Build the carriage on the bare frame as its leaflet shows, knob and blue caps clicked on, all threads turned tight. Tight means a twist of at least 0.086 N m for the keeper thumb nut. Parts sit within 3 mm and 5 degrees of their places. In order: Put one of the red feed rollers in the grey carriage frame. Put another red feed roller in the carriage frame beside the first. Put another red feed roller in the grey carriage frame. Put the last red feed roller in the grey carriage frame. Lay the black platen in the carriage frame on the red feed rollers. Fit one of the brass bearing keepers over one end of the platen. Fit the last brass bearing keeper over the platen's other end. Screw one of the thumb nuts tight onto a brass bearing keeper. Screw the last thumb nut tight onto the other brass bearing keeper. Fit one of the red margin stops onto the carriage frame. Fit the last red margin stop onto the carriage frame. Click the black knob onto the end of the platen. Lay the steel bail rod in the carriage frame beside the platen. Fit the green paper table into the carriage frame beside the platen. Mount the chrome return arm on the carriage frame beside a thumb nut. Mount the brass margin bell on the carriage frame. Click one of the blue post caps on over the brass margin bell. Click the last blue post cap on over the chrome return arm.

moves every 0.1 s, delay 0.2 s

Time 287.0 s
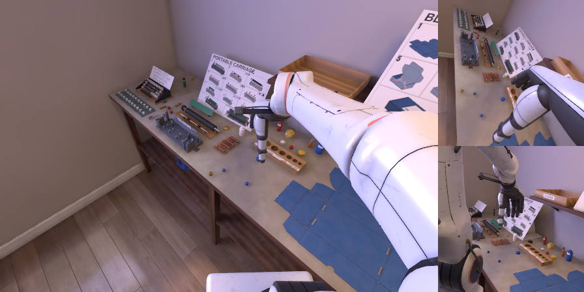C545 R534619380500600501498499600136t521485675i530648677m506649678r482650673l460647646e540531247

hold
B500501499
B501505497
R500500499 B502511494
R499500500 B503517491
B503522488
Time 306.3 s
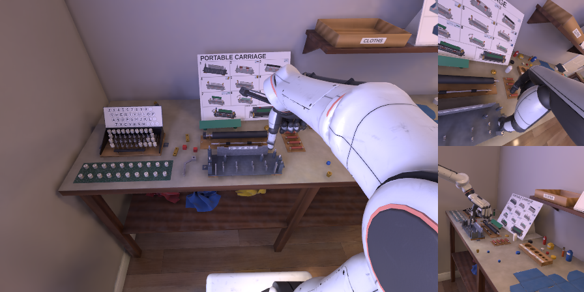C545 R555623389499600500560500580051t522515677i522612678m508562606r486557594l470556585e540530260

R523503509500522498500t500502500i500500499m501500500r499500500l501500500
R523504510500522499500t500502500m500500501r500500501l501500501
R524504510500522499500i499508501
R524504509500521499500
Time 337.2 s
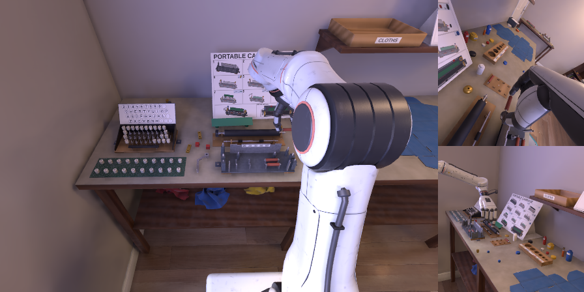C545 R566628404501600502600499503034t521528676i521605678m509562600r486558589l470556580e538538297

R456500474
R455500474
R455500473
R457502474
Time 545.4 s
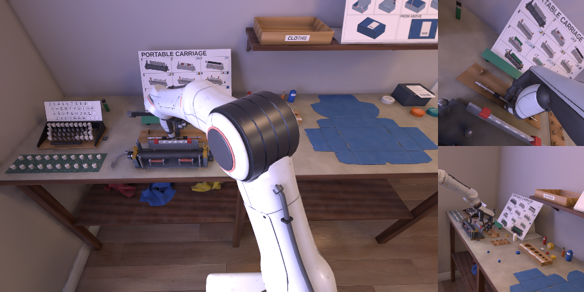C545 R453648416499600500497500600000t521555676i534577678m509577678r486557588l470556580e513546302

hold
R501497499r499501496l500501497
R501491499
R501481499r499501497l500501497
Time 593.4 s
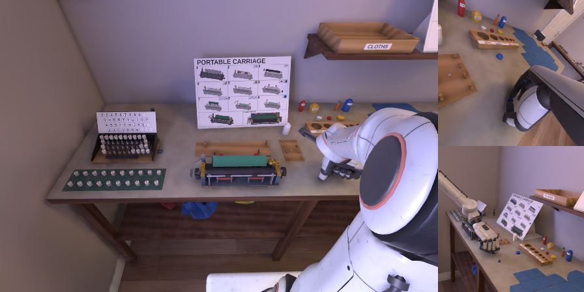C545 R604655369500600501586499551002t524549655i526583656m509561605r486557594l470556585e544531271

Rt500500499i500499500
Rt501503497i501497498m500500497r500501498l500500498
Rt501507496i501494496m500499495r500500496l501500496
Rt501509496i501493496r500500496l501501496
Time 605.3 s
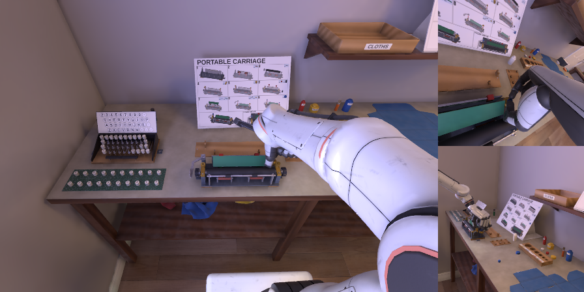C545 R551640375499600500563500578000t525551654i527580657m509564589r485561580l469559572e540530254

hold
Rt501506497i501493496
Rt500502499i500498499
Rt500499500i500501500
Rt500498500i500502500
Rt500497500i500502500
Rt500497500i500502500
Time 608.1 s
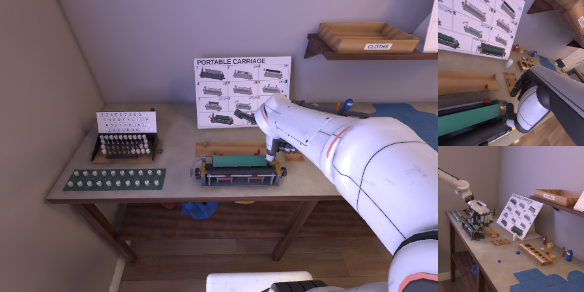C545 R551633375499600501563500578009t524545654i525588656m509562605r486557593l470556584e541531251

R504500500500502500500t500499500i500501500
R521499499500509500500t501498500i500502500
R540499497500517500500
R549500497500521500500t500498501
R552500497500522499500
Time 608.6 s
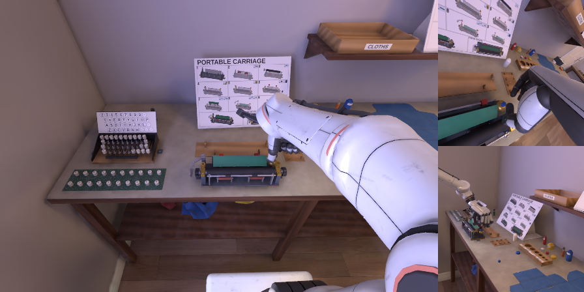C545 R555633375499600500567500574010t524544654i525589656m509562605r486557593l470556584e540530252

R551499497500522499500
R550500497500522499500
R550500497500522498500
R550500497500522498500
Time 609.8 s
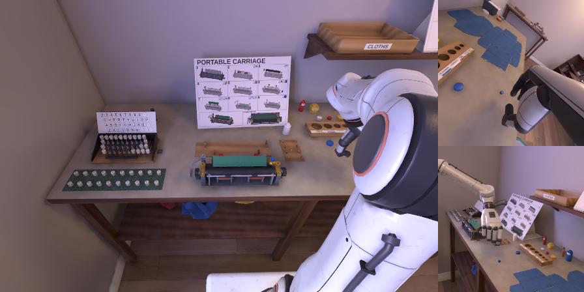C545 R620633372499600502599502485012t524542655i525590656m509562605r486557593l470556584e549533282

R512529499500506498500
R504528499
R500518499
hold
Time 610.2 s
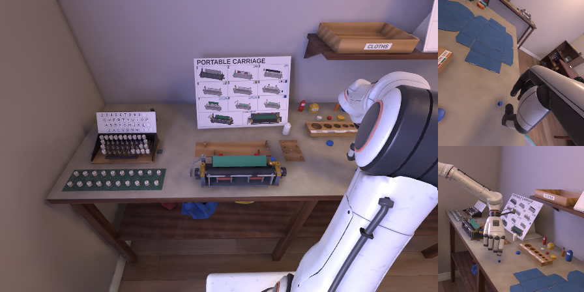C545 R632643371499600501595501468012t524542655i525590656m509562605r486557593l470556584e556537292

hold
hold
hold
hold
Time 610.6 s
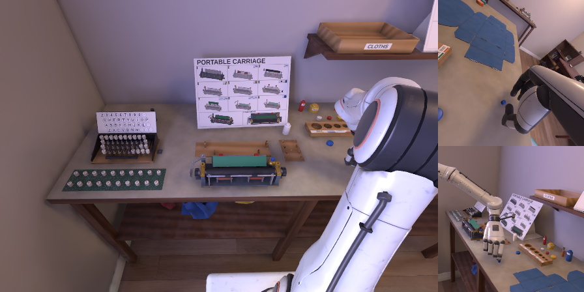C545 R632647371500600501595500468012t524542655i525590656m509562605r486557593l470556584e557538294

hold
R499499499
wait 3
R501510503
R503519506
R502520504
R501512501500500500500
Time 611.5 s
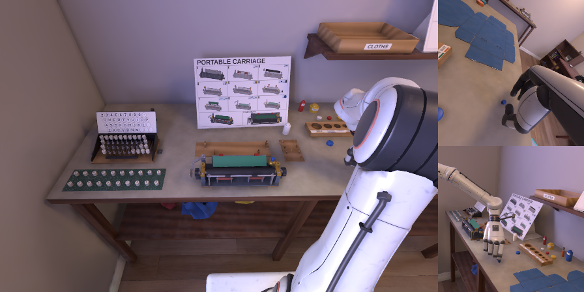C545 R632649372500600502595500468012t524542655i525590656m509562605r486557593l470556584e557539295

R500505499
R499501499
Ri499501501
hold
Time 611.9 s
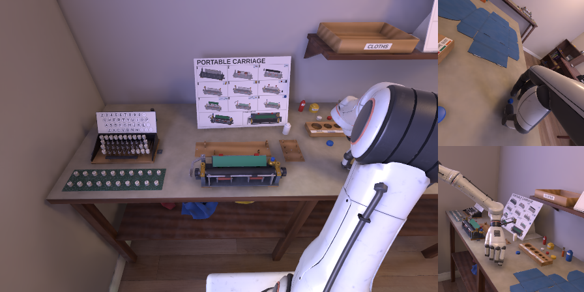C545 R633655373500600501595500468012t524542655i525590656m509562605r486557593l470556584e559541298

Rt500504500i500498501
Rt500506500i500496501
hold
Rt500503500i500495500
Rt500502500i501495500
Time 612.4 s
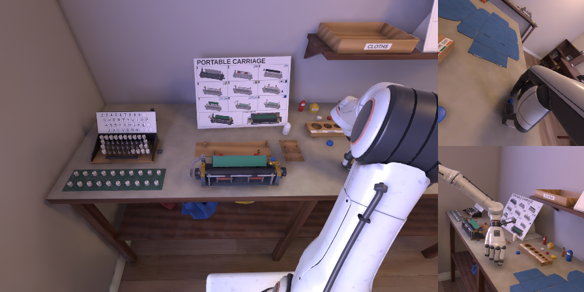C545 R633655373500600501595500468008t524546655i525589656m509562605r486557593l470556584e559541298

Rt500502499i501495500
Rt500503499i500495500
Rt500499500i500499501
Rt500502499i500498499m500500499r500500499
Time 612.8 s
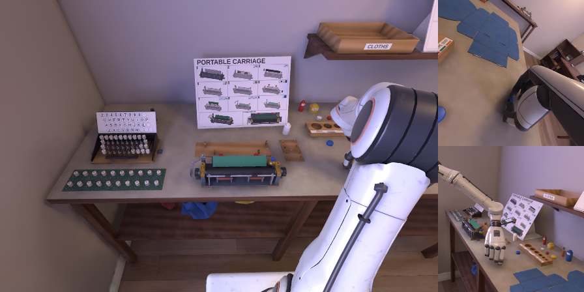C545 R633655373500600501595500468002t524549655i526583656m509562605r486557593l470556584e559541298

Rt501506497i501495497m500500496r500500496l500500497
Rt501509496i501492496m500500495l501500496
Rm500500495r500500496l501501496
Rt501508497i502492497m500500496r500500496l501501496
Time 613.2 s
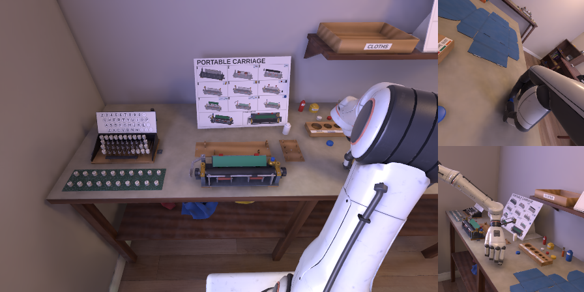C545 R633655373500600501595500468000t524550654i526581656m509562603r486557592l470556583e559541298

Ri501492497m500500496r500501496
Rm500500496r500501496l500501497
R500498499t501509497m500500496r500501496l500501497
R500490499m500500496r500501496l500501497
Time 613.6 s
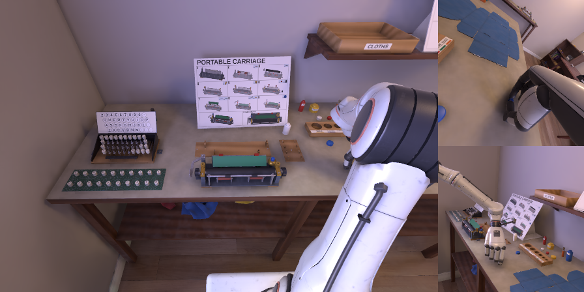C545 R633655373500600501595500468000t525551654i526580655m509562597r486557587l470557578e559541298

R500480499m500500496r500501496l500501497
R499467499
R497459499500499500500m500501497r499502498l500501498
R487458500500495500500
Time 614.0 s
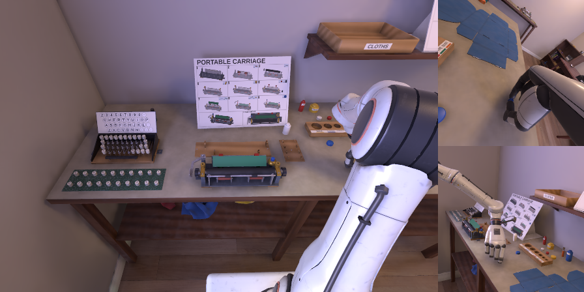C545 R633651373500600501595500468000t524551654i526581656m509562592r486558582l469558574e558540296

R475464500500490500500
R461478500500485500500
R451491500499482500500
R448498500499481500500
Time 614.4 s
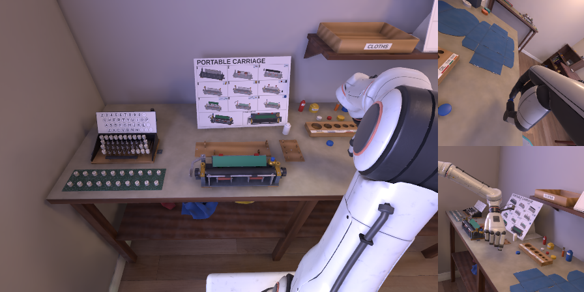C545 R627635373500600502597500475000t524551654i526581656m509563589r486560580l469559573e552535287

R448499500500480501500
R447499500500480501500
R446499500500480501500
R448499500500480502500
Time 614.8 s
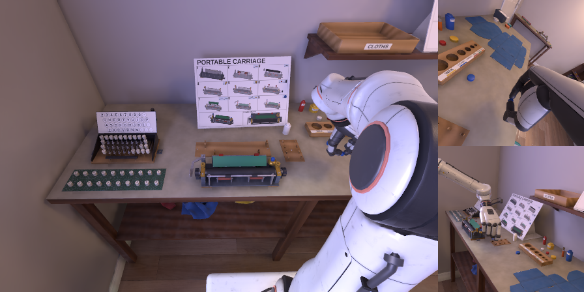C545 R605632373501600501600499503000t524551654i526581656m509563589r486560580l469559572e544531274

R448499500500480502500
R448499500500480502500
R447499500500480502500
R447499501500480502500
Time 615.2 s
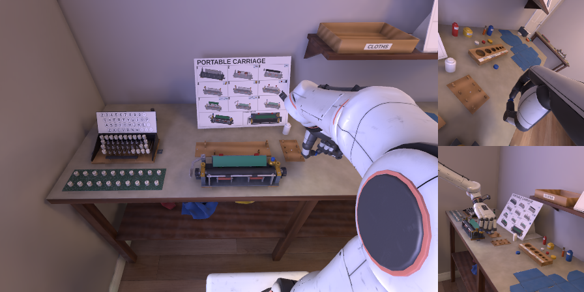C545 R579632373501600501593499537000t524551654i526581656m509563589r486560580l469559572e540530259

R448499501500480502500
R449499500500480502500
R448499501500479502500
R447500501500479502500
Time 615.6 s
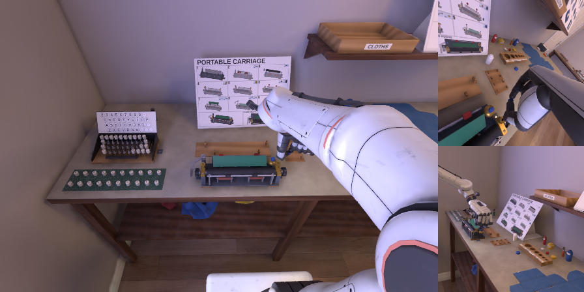C545 R559631374501600500580499560000t524551654i526581656m509563589r486560580l469559572e540530253

R447499501500480502500
R447499500500480502500
R448499501500480502500
R447500501499480502500
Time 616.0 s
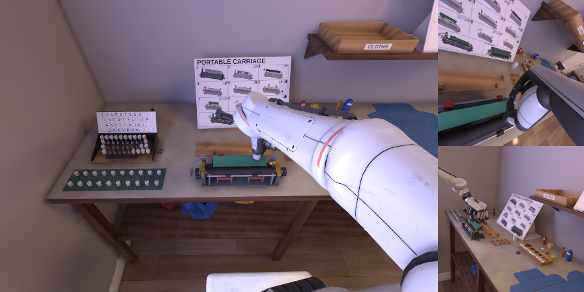C545 R536631374501600501558499581000t524551654i526581656m509563589r486560580l469559572e543531250

R448500501499480502500
R448499501500479502500
R447498501500479502500
R447499501500480502500
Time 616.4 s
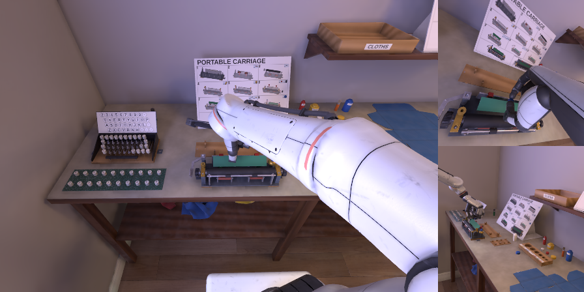C545 R513631374501600500531500595000t524551654i526581656m509563589r486560580l469559572e544531251

R452500501500482502500
R470499500500488502500
R490499500
hold
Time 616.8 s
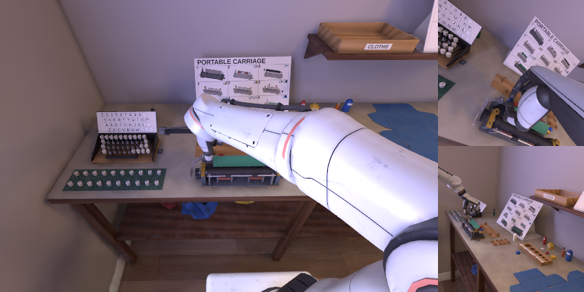C545 R491630374502600500502500600000t524551654i526581656m509563589r486560580l469559572e542530257

hold
hold
hold
hold
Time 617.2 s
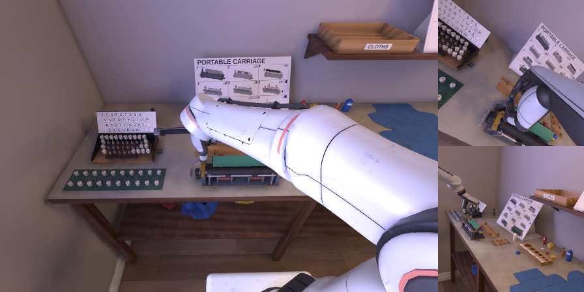C545 R488630374500600500498500600000t524551654i526581656m509563589r486560580l469559572e542530257

R501500501
hold
hold
hold
R501503499
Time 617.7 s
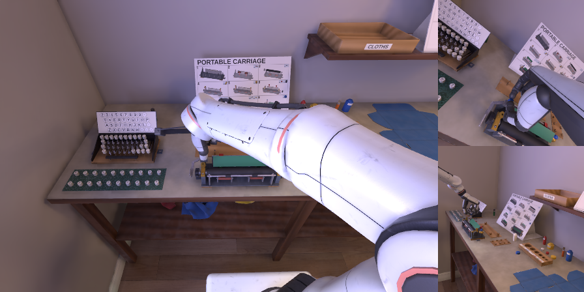C545 R488630374500600500498500600000t524551654i526581656m509563589r486560580l469559572e542530257

R501507498t501508497m500501500r500501499
R501509499
R500507499
R500504499i502491496
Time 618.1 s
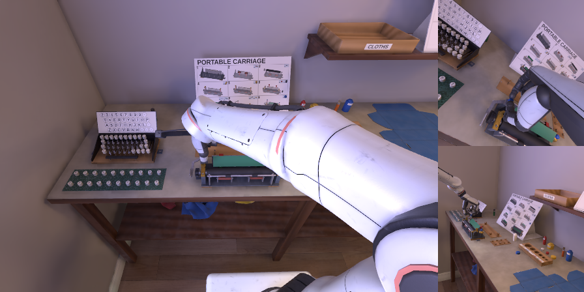C545 R488632374500600500498500600000t524551654i526581656m509564589r486560580l469559572e542530258

R501501500
hold
hold
R501499500t501506498i501494497
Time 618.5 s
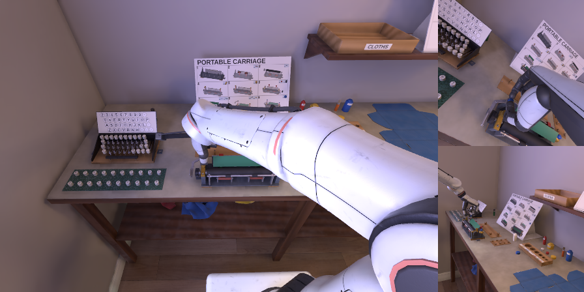C545 R488634374500600501498499600000t524551654i526580656m509564589r486561579l469559572e541530258

R501498500t500502499i500498499
Rt500499500i500501500
R501498499t500499500i500501500
R501496499t500499500i500502500
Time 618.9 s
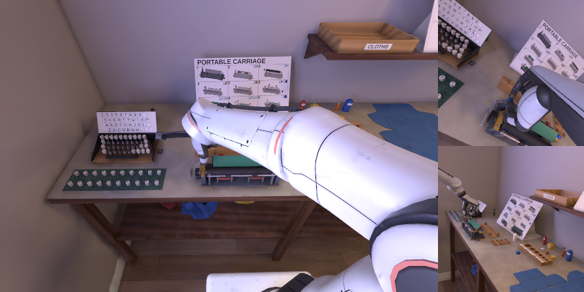C545 R488633374500600500498500600001t524550655i526581656m509564589r486561579l469559572e541530258

R501493499t500498500i500502500
R501491498t500496499i499503499
R502491496i500502500
R502494497t500499500i499503500m500498507r500500504l501498505
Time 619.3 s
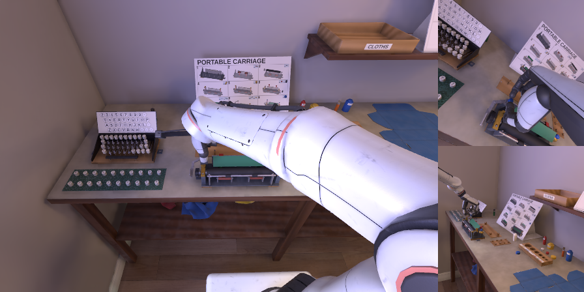C545 R488631374500600500498500600005t524548655i526583656m509564589r486561579l469559572e542530257

Rm500499508r500498505l500498504
Rm500500508r500497510l501497508
Rm500500508r500499506l500499505
Rt500504500i500498500m500499509r500499508l501499507
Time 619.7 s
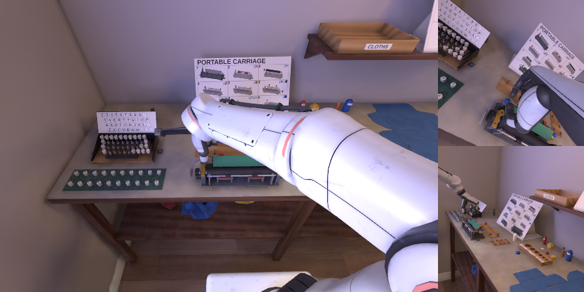C545 R488629373500600500498500600008t524546655i525587656m509562596r486559584l469557576e543530256

Rt500505500i500496501r500499505
R501500499t500505500i500496500
R501501499t500503500i500495500
Rt500503500i501495500
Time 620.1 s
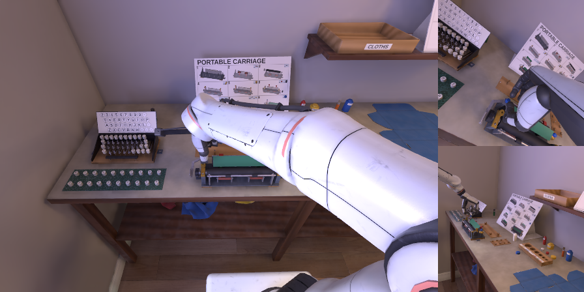C545 R488629373500600500498500600002t524550655i525585657m509561605r486557593l470556584e543530256

R500501500i501495500
Rt500503500i501495500
R501502500t500504500i500495500
R501504499t500504500i500495500
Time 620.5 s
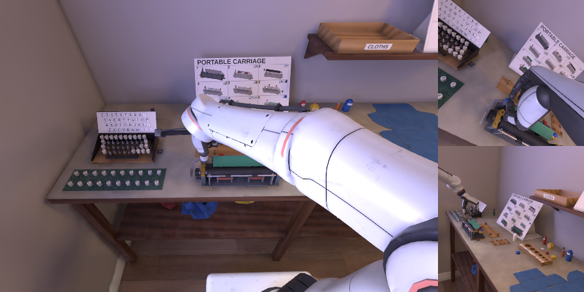C545 R488630373500600500498500600000t524553655i526578657m509562606r486557594l470556584e543530256

R501506499t500504500i500497500
R501508499t500501499i500499500m499500500
R502511499t501506497i501495498m500500497r500500498l501500498
R502513498t502511494i502490495m500499495r500500496l501501496
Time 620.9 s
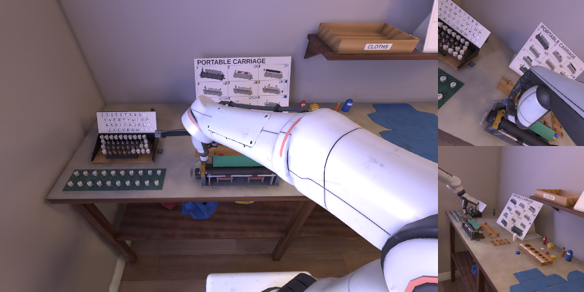C545 R488631374500600501498499600000t524557654i527574656m509561606r486557594l470556584e542530257

R502517498t502514494i502488494r500500496
R501519498m500500495r500500496l501501496
R501519497m500500495r500500496l501501497
Rr500501496l501501497
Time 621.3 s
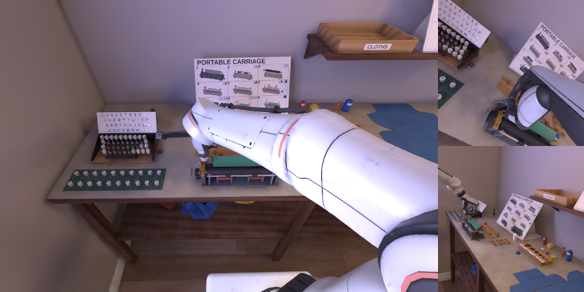C545 R488632374499600502498498600000t524558652i527573653m509561601r486557590l470556581e542530257

Rt501497503i499502504m499501507r500500506l500499506
Rt501500503i500501504
R502517497t501494503i498510504m500500503r500500503l500499502
R502510497t501489503i497518504m500501502r500500502l500500502
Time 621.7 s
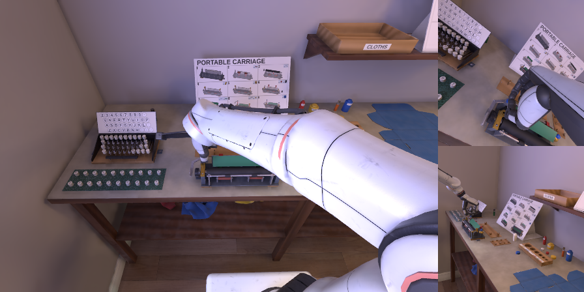C545 R488632374499600502498498600000t524557652i527573653m509561601r486557590l470556581e542530257

R501503498t500487504i496522505m500500502
R501497499t500486504i496523506
R501494500t500493501i497517505
R501494500t500498500i500499500
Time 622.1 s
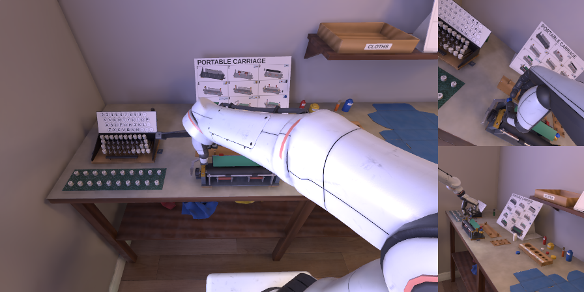C545 R488632373500600501498499600011t524546655i524594657m509562606r486557594l470556585e542530256

R501496499t500501500i501492499
R500498501i501491499
R499499503
R500500503
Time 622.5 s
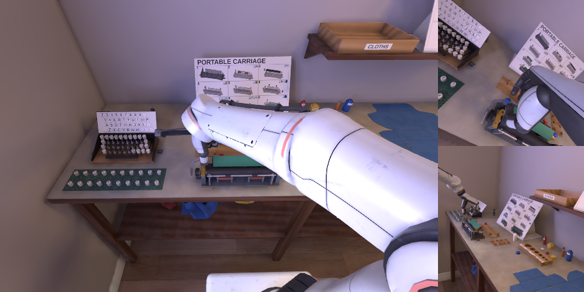C545 R488630373500600500498500600011t524544655i524591657m509562606r486557594l470556585e543530256

R501501501
R501504500
R501507499
R501507499
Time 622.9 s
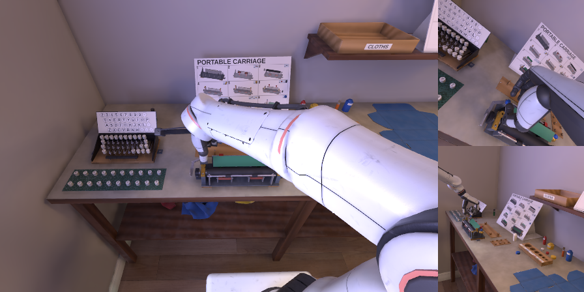C545 R488631374500600500498500600010t524544655i525590657m509561606r486557594l470556585e542530257

R501505499
R501503500
hold
hold
